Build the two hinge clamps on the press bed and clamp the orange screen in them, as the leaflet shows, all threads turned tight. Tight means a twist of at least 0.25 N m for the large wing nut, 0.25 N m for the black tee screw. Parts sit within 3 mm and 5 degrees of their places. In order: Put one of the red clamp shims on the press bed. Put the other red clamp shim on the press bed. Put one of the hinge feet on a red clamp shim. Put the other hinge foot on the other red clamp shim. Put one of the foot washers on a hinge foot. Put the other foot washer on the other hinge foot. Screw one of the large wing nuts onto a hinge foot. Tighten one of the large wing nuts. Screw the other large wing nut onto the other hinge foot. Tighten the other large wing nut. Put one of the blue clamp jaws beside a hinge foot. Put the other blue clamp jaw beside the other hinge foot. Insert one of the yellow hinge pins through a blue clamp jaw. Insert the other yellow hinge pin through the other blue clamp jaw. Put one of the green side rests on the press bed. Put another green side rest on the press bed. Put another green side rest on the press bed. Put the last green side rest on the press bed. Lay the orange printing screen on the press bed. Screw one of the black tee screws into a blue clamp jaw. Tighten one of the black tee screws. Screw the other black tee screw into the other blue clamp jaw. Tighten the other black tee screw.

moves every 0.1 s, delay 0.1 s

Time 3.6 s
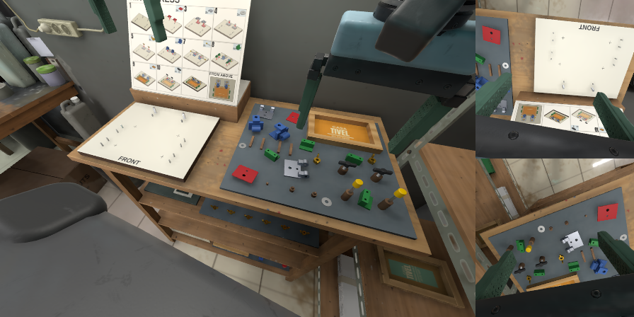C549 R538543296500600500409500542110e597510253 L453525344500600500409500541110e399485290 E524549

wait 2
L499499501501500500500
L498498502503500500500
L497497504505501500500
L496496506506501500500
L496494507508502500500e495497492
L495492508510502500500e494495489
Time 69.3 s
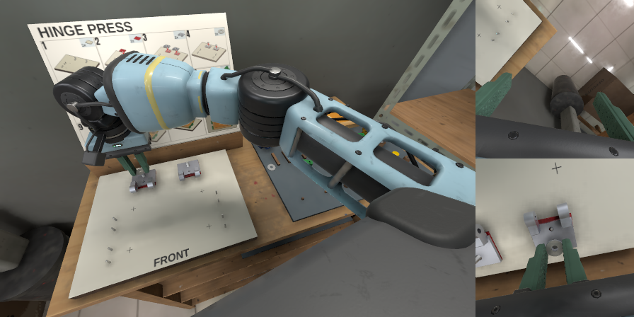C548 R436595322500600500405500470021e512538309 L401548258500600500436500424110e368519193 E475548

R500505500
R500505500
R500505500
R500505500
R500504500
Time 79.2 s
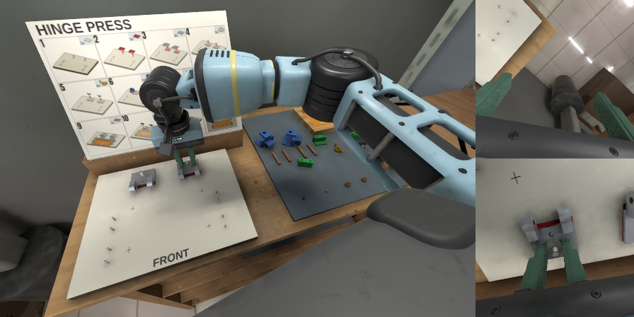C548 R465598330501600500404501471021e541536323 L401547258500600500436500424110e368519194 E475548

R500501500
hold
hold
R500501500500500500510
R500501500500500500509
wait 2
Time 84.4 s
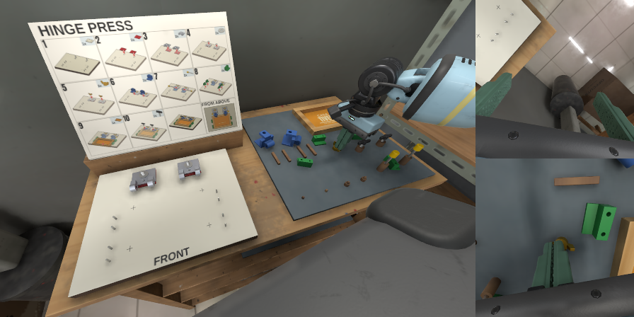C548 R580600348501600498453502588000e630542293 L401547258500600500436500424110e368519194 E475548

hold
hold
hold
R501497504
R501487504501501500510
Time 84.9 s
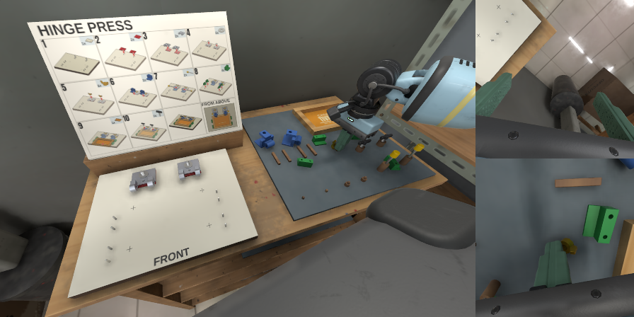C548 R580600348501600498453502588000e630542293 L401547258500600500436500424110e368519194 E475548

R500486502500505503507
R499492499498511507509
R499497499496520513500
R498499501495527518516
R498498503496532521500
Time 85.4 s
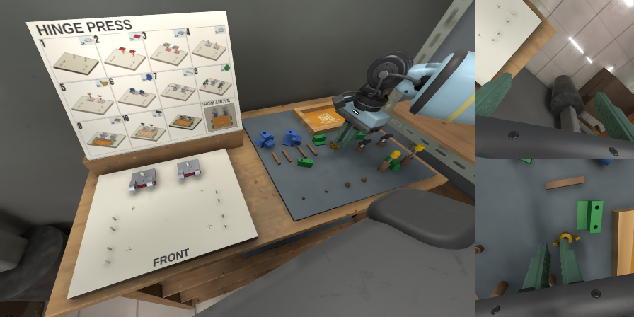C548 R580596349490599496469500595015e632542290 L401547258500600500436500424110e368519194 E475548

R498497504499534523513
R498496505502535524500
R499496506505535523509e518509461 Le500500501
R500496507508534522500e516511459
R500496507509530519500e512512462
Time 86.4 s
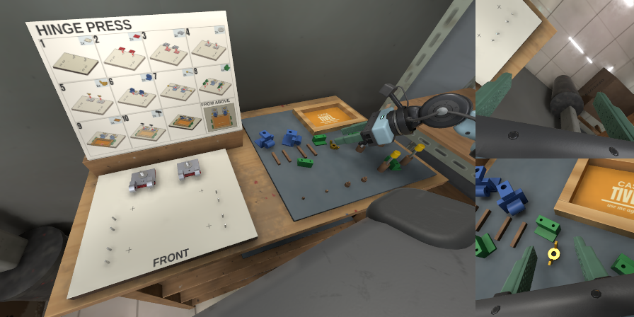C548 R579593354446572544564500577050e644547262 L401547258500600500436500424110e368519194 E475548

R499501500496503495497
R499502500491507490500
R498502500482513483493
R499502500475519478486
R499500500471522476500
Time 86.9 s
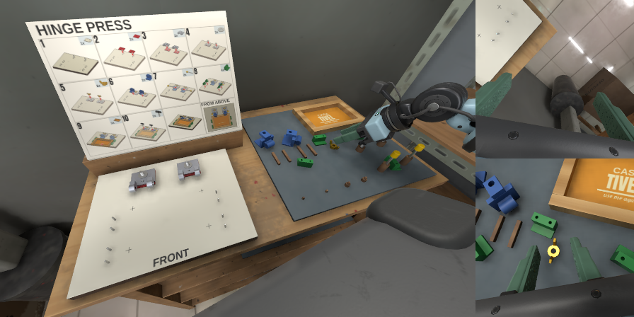C548 R578593353461584539572501569040e642545269 L401547258500600500436500424110e368519194 E475548

R499499498470521478500
R498498497475516484500
R498498497483511490500
R499499498492506495500
hold
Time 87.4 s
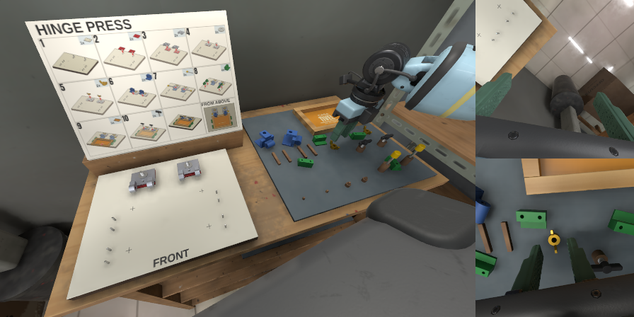C548 R578593353499600502591500542033e629541294 L401547258500600500436500424110e368519193 E475548

R500500500499500500500
R500500500
hold
R500501500
R500504500
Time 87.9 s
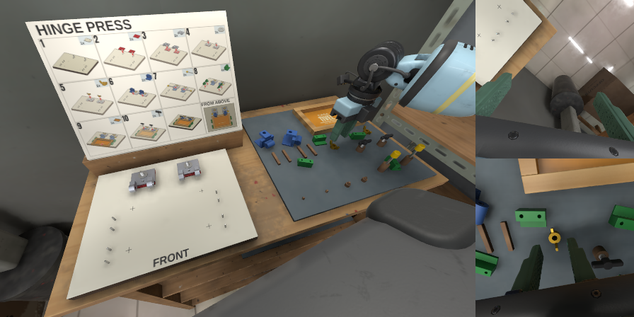C548 R578593353501600499591500541033e628541295 L401547258500600500436500424110e368519194 E475548

R500509500
R500514500
R500516499
R500515499
R500512500e501499500
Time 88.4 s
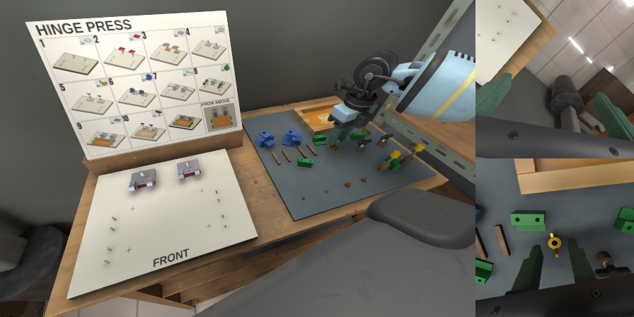C548 R578598352501600499591500541033e628542295 L401547258500600500436500424110e368519194 E475548

R500510500e500498500
R500506500
hold
hold
hold
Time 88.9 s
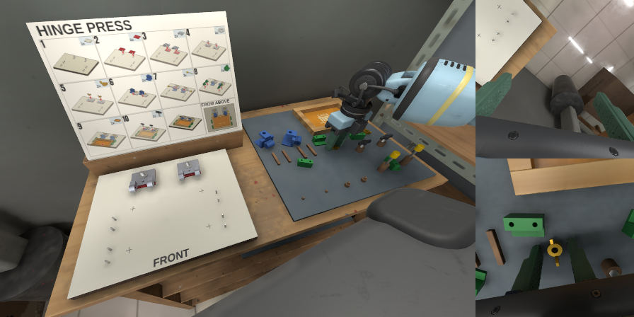C548 R578603352501600499591500541033e628542295 L401547258500600500436500424110e368519194 E475548

R500500500500500500467
hold
hold
hold
hold
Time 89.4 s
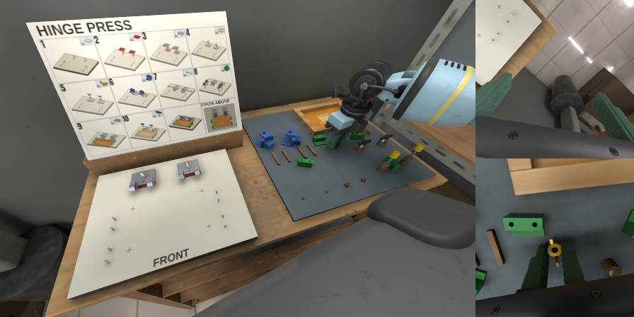C548 R578603352501600499591500541017e628542295 L401547258500600500436500424110e368519194 E475548

hold
R500493500
R499486500500499500500
R491486498500495500500
R481490496500490500500
R466489493500481500500
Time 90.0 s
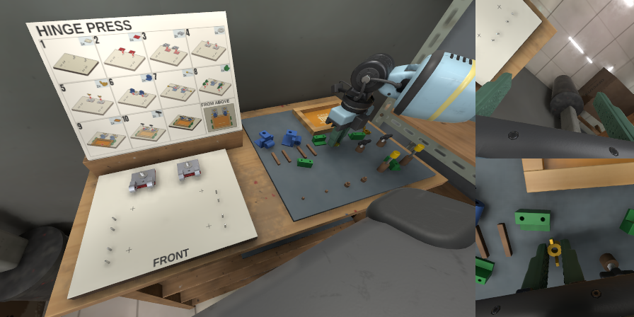C548 R575598352501600499589500546017e627542296 L401547258500600500436500424110e368519194 E475548

R452486489500473500500
R443487487500468500500e475491526
R439490486500466500500
R438494486500465500500
R438497486500465500500
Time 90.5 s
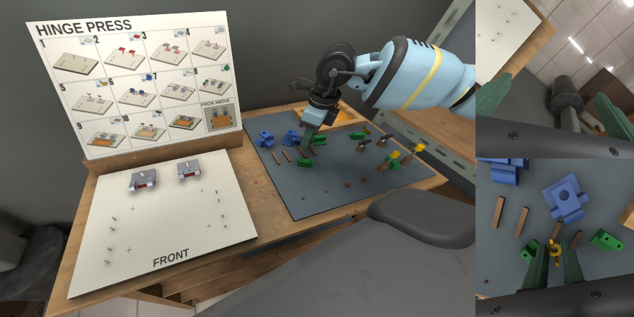C548 R548592346501600500553500585017e616538307 L401547258500600500436500424110e368519194 E475548

R438496486500465500500
R437496486499465500500e453494525
R438497486499465501500e449494522
R438497486500465501500e449495518
R438497486500465501500e445498515
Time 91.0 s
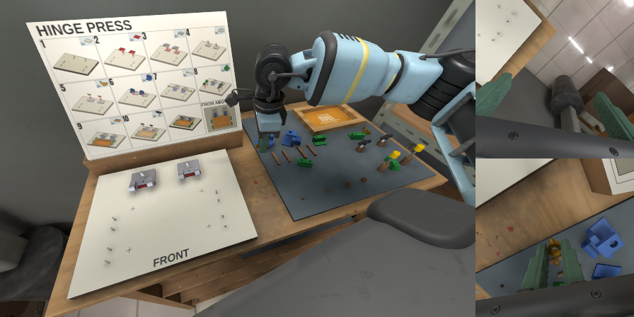C548 R514590338501600499489501599017e591536321 L401547258500600500436500424110e368519194 E475548

R438496486500465501500e443498511
R438496485500465500500e440498507
R437496485501465500500e440497502 Le501497499
R438496486500465501500e441497497
R438495487500465501500e441497492
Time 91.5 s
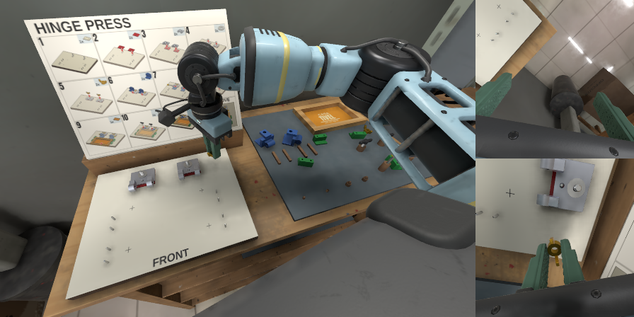C548 R481588331501600500431501572017e560535326 L401547258500600500436500424110e368519194 E475548

R440499486500465500500
R441499487501467501500
R448500489501471501500
R455504490500474501500
R462506492500478501500
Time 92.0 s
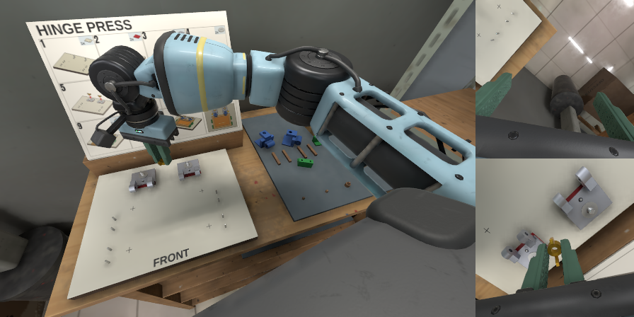C548 R450588324501600500402501520017e528535319 L401547258500600500436500424110e368518193 E475548

R468507494501482500500
R476506496501486500500
R484504497500491501500
R493502499500496501500
hold
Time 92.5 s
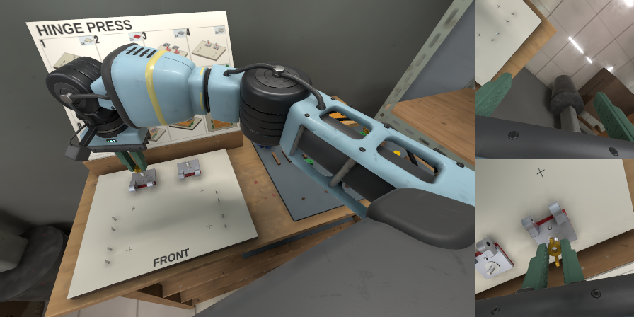C548 R436591321500600499400500493017e512537310 L401547258500600500436500424110e369518193 E475548

R500500500
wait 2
R500502500
R500503500
R500504500500499500500
R500504500
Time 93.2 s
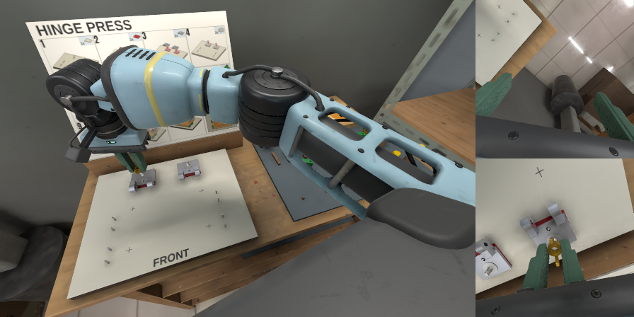C548 R436591321500600500400500493017e512538309 L401547258500600500436500424110e368518193 E475548

R500504500
R500504500
R500505500
R500505500
R500505500
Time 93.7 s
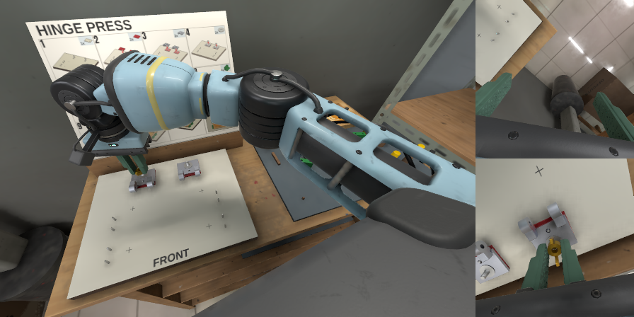C548 R436594321500600500400500492017e512539309 L401547258500600500436500424110e368518193 E475548

R500504500
R500503500
R500503500
R500500500
hold
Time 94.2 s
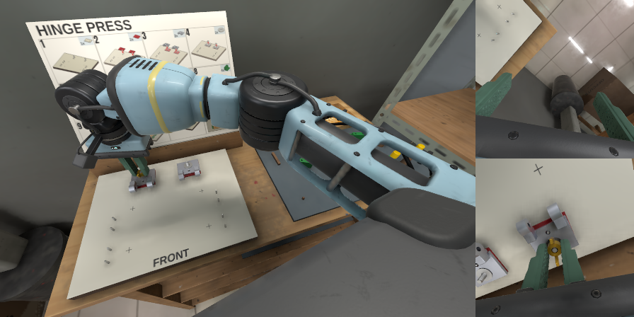C548 R436595321500600500400500492017e512540309 L401547258500600500436500424110e368518193 E475548

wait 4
R500500500500519500500
R500500500500539500500
R500500499500547500500
R500500499500546500500
R500500499500547500500
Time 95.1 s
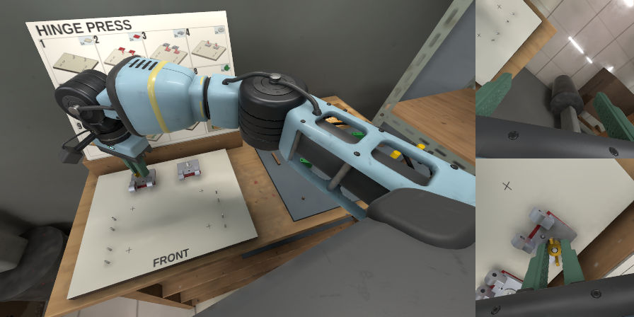C548 R436596321500600500410500544017e512540309 L401547258500600500436500424110e368518193 E475548

R500500499500547500500
R500500499500547500500
R500500499500547500500
R500500499500547500500
R500500499500544499510
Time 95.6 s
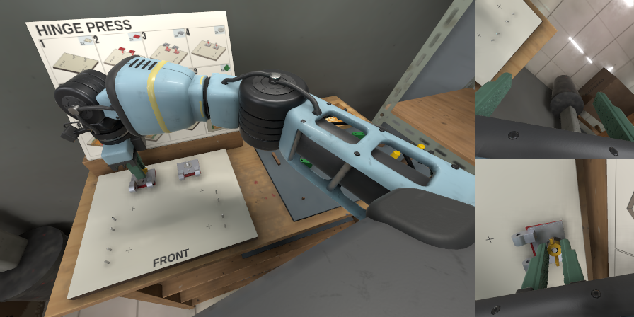C548 R436596321501600500476500597017e512539309 L401547258500600500436500424110e368518193 E475548

R500500500500528499507
hold
hold
R500499500500499500500
R500491500500492500500
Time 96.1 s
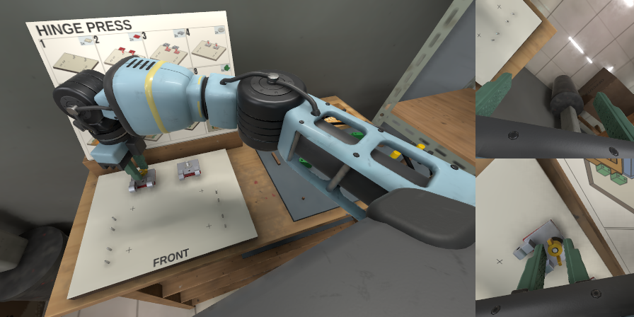C548 R436596321502600500509500600024e511539309 L401547258500600500436500424110e368518193 E475548

R500484500500483500475
R500487500500469501500
R500495500500456500500
R500500500500450500500
R500500499499450500500
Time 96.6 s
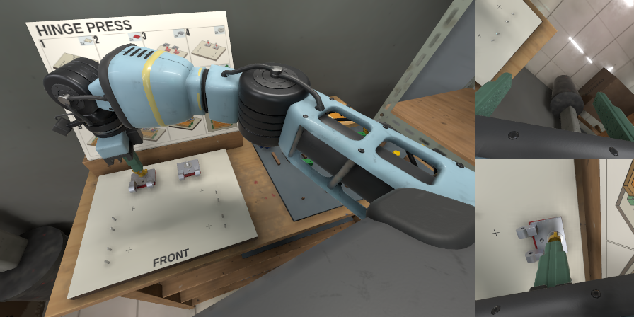C548 R436591321501600501457500590000e511537309 L401547258500600500436500424110e368518193 E475548

R500500500499450500500
R500500500500449500500
R500501500500449500500
R500500498500451500500
R500500490500463500500
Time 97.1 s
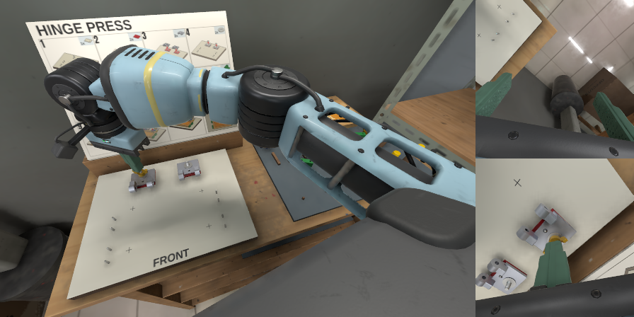C548 R436591321501600500402501519000e512538309 L401547258500600500436500424110e368518193 E475548

R500501482500474499500
R499505485500480499500
R498509495500483500500
R493508503499490500500
R487503508
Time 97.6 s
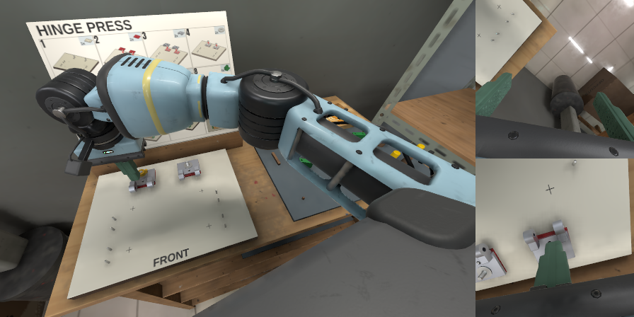C548 R436593316501600500403501475000e512539309 L401547258500600500436500424110e368518193 E475548

R487500512
R492500516
R499500519501500501500
R506500520
R513500516
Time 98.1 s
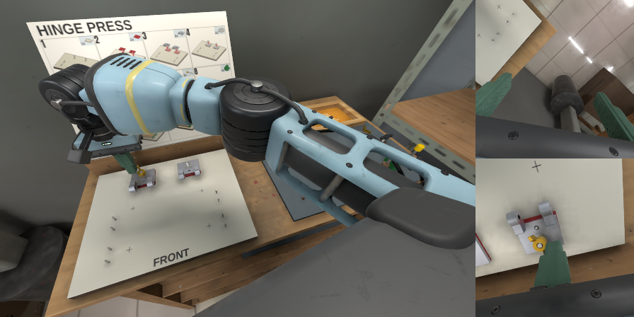C548 R432594323501600499403501474000e505540304 L401547258500600500436500424110e368518193 E475548

R517500510
R520500503
R522500499
R520501493
R511500485
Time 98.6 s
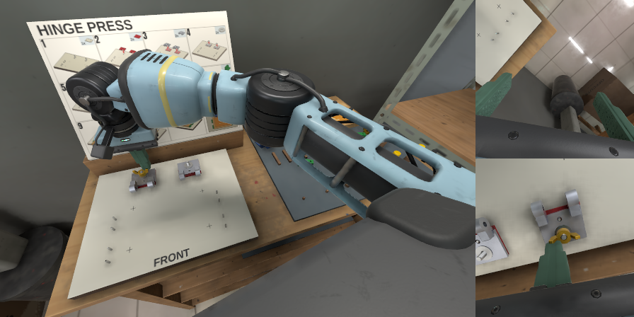C548 R440594325500600500403500475000e515540311 L401547258500600500436500424110e368518193 E475548

R504500487
hold
hold
hold
R495500492
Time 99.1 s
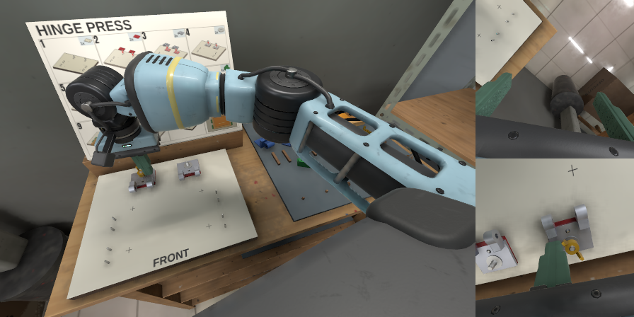C548 R442594321501600500403501474000e518540313 L401547258500600500436500424110e368518193 E475548

R491500485
R486500485
R483500491
R480500497
R481500505
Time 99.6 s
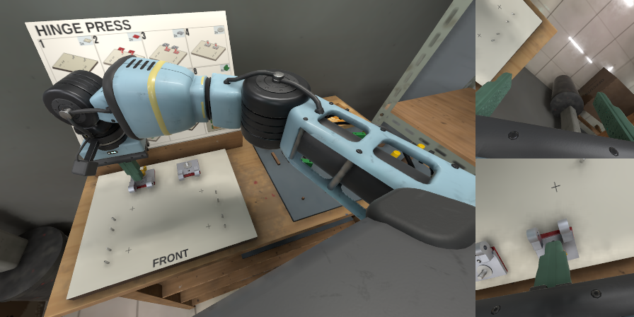C548 R436594316501600500403501474000e512539310 L401547258500600500436500424110e368518193 E475548

R486500513
R492500518
R500500520
R507501519
R513501515
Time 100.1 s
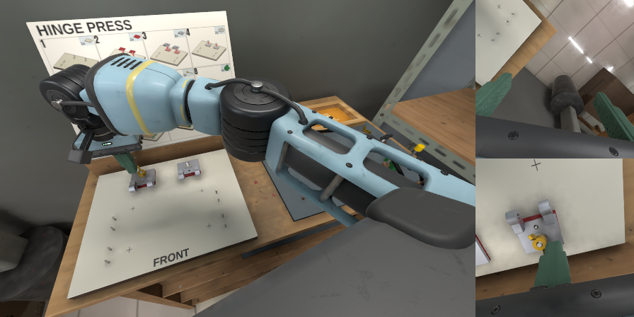C548 R432594323501600499403501474000e505540304 L401547258500600500436500424110e369518193 E475548

R517500508
R521500502
R522500498
R517500490500500499500
R508500483
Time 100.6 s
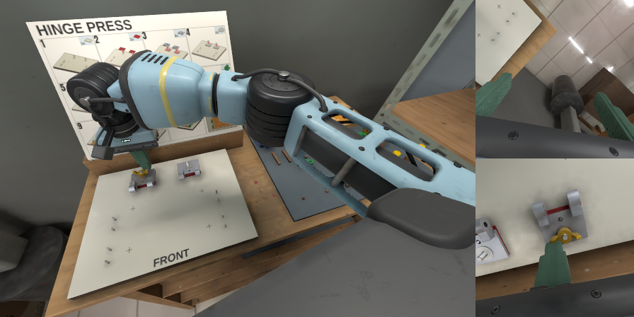C548 R440594324500600500403500475000e515540311 L401547258500600500436500424110e368518193 E475548

R499500479
R493500480
R487500485
R483500492
R480500497
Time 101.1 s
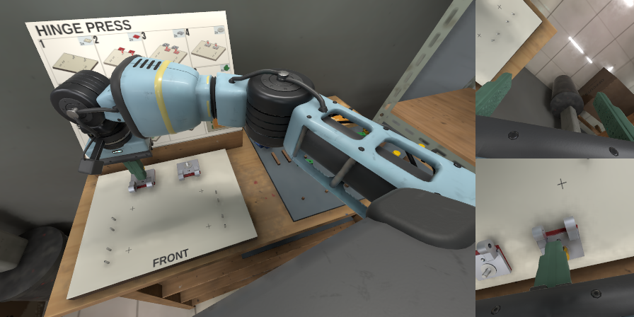C548 R438594317502600500403502475000e514540311 L401547258500600500436500424110e368518193 E475548

R481500505
R486501513
R493501517
R500501520
R507500519
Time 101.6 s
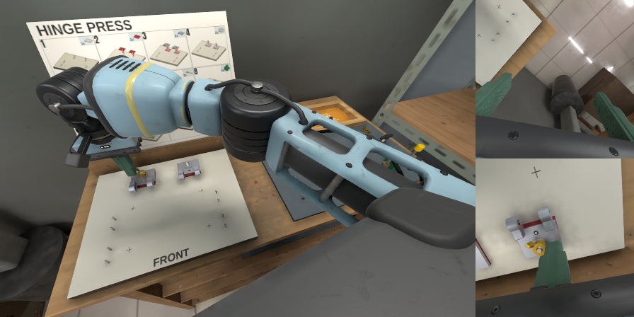C548 R431594321501600499403501474000e505540304 L401547258500600500436500424110e368518193 E475548

R514500515
R518500509
R520500502
R521500498
R517500490
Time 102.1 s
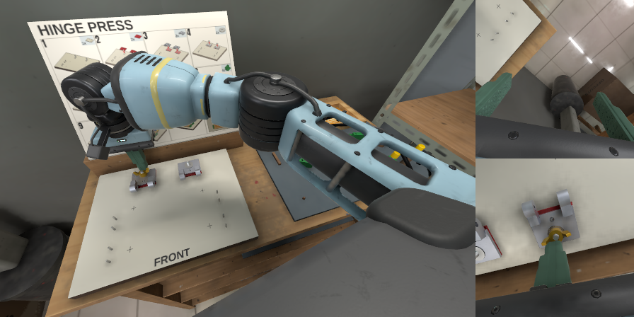C548 R438594325501600500403501475000e512540309 L401547258500600500436500424110e369518193 E475548

R509500482
R500500479
R492500481
R486500486
R482500492
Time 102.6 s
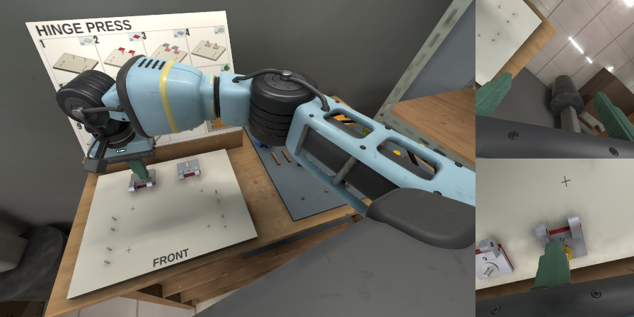C548 R439594317501600500403501475000e516540312 L401547258500600500436500424110e368518193 E475548

R480500497
R481501505
R487501514
R493501518
R501500520
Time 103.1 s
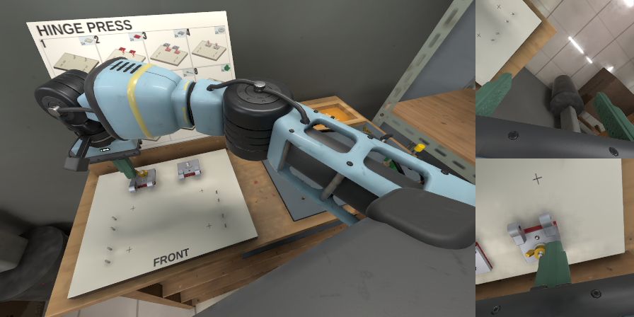C548 R431595320502600499403501474000e506540305 L401547258500600500436500424110e368518193 E475548

R508500518
R514500514
R518500508
R520500502
R521500498
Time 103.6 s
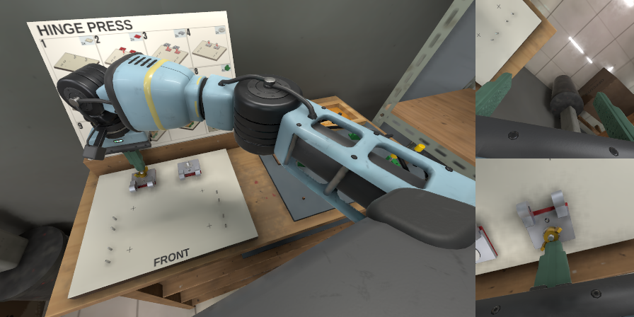C548 R436595325500600499403500474000e510540308 L401547258500600500436500424110e369518194 E475548

R516501489
R509500483
R504500486
hold
hold
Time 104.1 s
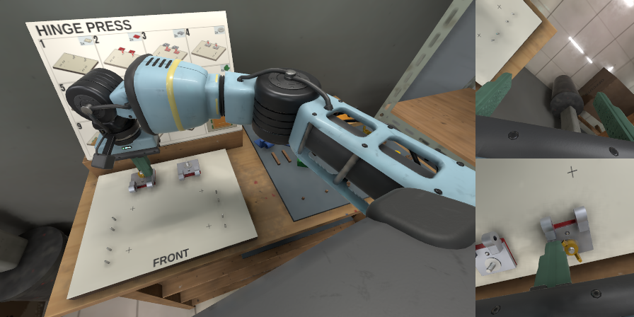C548 R442595320501600500403501474000e518540314 L401547258500600500436500424110e368518193 E475548

hold
R499495500500492500500
R498490500500484500525
R489492501500481500500
R480496503500482500500
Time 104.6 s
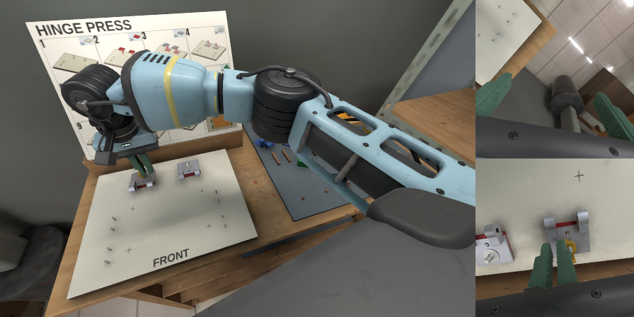C548 R441592320501600500408501460015e517539313 L401547258500600500436500424110e368518193 E475548

R485500502500484500500
R495502501500485500500
R500510500500484501500
R500516500500484501500
R500513500500490500500
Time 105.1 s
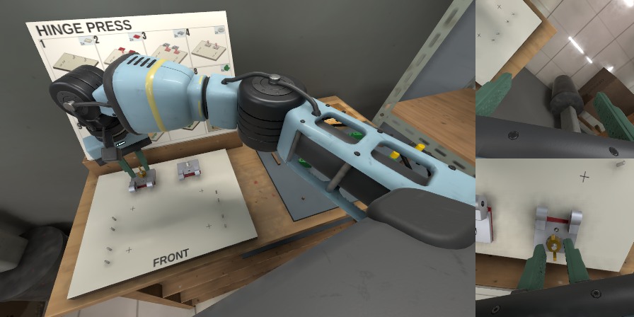C548 R436595321501600500425500434025e511540309 L401547258500600500436500424110e368518193 E475548

R500505500
hold
R500499500500500500500
hold
R500500500500500500475
hold
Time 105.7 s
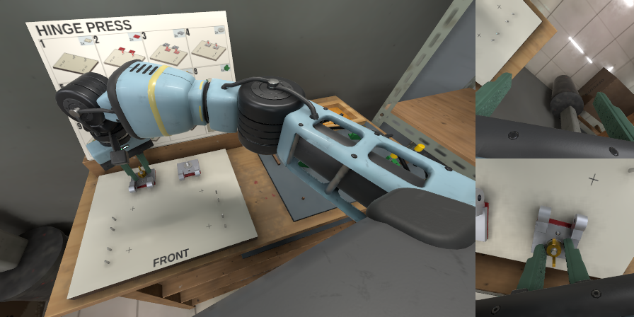C548 R436597321501600500429501430025e511542309 L401547258500600500436500424110e368518193 E475548

hold
hold
R499500500500504500500
R499500500500523500500
R499500500500544500500
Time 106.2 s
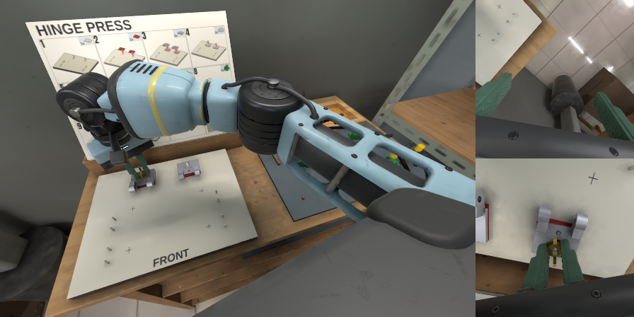C548 R436597321501600500425501434017e511542309 L401547258500600500436500424110e368518193 E475548

R499500499500554500500
R499500499500556500500
R499500500500556500500
R499500500500555500500
R499500500500546500500e500496500
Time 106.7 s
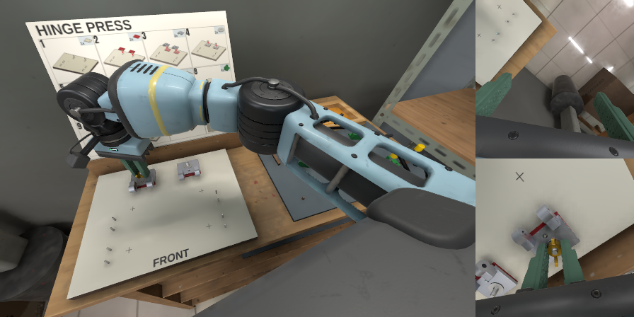C548 R436597321501600499403501526018e511542309 L401547258500600500436500424110e368518193 E475548

R499501500500534500500
R499501500500522500500
R500500500500514500500
R500500500500511500500
R500501501500510500500
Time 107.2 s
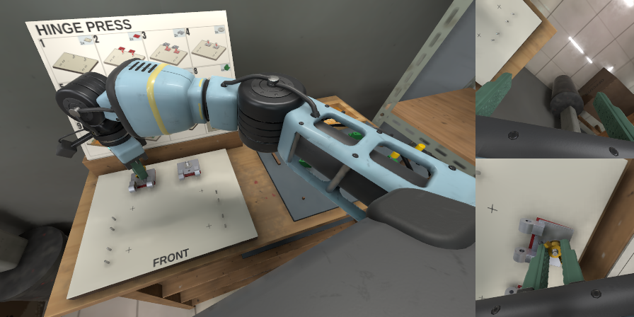C548 R436597321501600499426501567016e511540309 L401547258500600500436500424110e368518193 E475548

R500501501500510500500
R500501500500510500500
R500501500500508500500
hold
R500501500500502499500
